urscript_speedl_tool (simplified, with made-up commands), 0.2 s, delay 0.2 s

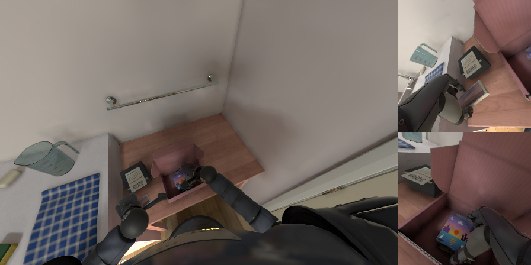R -80 718 248, -26 95 -16, -55 0 84, 65, tips 15 -8 124, 15 102 125, 7 44 74, -10 40 66, -22 39 59. L -268 651 95, -13 98 -12, 68 0 -73, 20, tips 15 -25 124, 15 -75 126, 6 -45 62, -10 -43 56, -22 -42 51. Base. Head -10 52. Camera 762, 0 79 62, 100 0 0

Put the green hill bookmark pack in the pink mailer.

right: speedl(in_tool([0.004, -0.044, -0.157, 0.03, 0.04, -0.01]), a=5)
right: rq_move(80)
right: set_thumb([0.000, 0.000, 0.000])
right: set_index([0.000, 0.000, 0.000])
right: set_middle([0.000, 0.000, 0.000])
right: set_ring([0.000, 0.000, 0.000])
right: set_little([0.000, 0.000, 0.000])
left: speedl(in_tool([0.089, 0.027, -0.019, 0.04, 0.00, 0.26]), a=5)
left: rq_move(241)
left: set_thumb([0.000, 0.000, 0.000])
left: set_index([0.000, 0.000, 0.000])
left: set_middle([0.000, 0.000, 0.000])
left: set_ring([0.000, 0.000, 0.000])
left: set_little([0.000, 0.000, 0.000])
set_base([0.000, 0.000, 0.00])
set_head([0.00, 0.00])
